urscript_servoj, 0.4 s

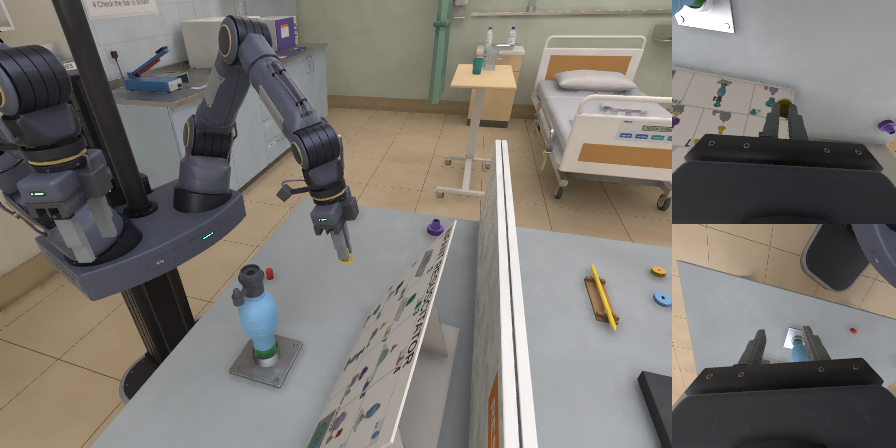R joints 5 8 15 96 -22 81 -23, 408 -244 323, 0 0 -100, -61 79 0, 53. L joints -23 47 -12 76 -22 54 46, 595 108 171, 20 7 -98, -35 94 0, 12. Torso joints 532. Base. Camera 967 -387 625, -53 66 -53, 80 60 -3
servoj([0.0800, 0.1411, 0.2596, 1.6680, -0.3889, 1.4153, -0.3978]) # right
rq_move(133) # right
servoj([-0.4041, 0.8229, -0.2124, 1.3304, -0.3771, 0.9392, 0.8035]) # left
rq_move(227) # left
set_torso([0.532])
set_base([0.000, 0.000, 0.0000])

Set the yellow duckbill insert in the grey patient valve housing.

servoj([0.0886, 0.1204, 0.2505, 1.6765, -0.3818, 1.4212, -0.3785]) # right
servoj([-0.6092, 0.8506, -0.2371, 1.2355, -0.3455, 1.1095, 1.0539]) # left
rq_move(233) # left
